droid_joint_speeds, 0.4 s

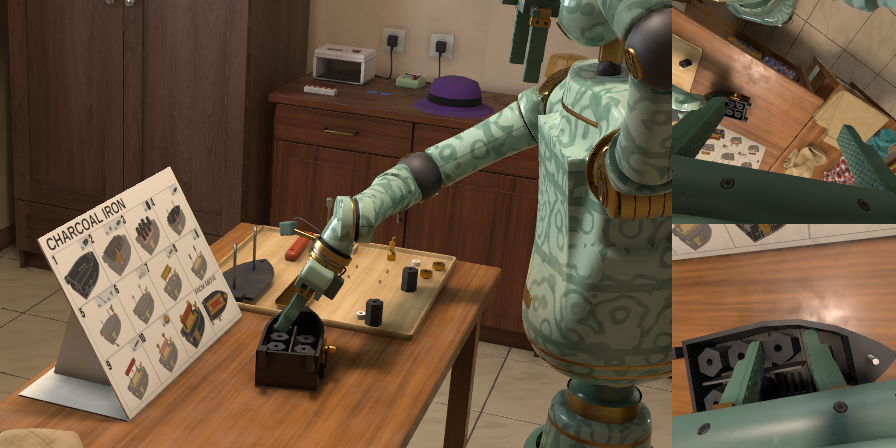R joints 63 13 -76 88 57 -93 -74, 551 0 850, 49 10 -86, -8 -98 -16, 39. L joints -5 131 74 110 -88 146 -172, 243 228 1352, 4 0 -100, -1 100 -1, 110. Torso joints 324. Base. Camera 499 1715 1635, -1 -94 -33, -100 -1 6

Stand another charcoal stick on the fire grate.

[0.06, 0.06, 0.07, 0.24, 0.20, -0.37, 0.28, 0.64, 0.00, 0.00, 0.00, 0.00, 0.00, 0.00, 0.00, 0.00, 0.000, 0.000, 0.000, 0.000]
